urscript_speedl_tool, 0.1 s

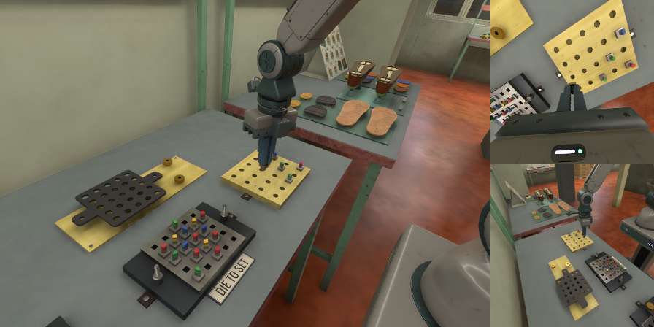R 78 340 544, 0 100 0, 84 0 54, 6. Base. Camera 448, 5 55 83, 100 -9 0

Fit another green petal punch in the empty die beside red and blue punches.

speedl(in_tool([-0.141, -0.186, -0.001, 0.01, 0.04, 1.50]), a=5)
rq_move(255)
set_base([0.000, 0.000, 0.00])
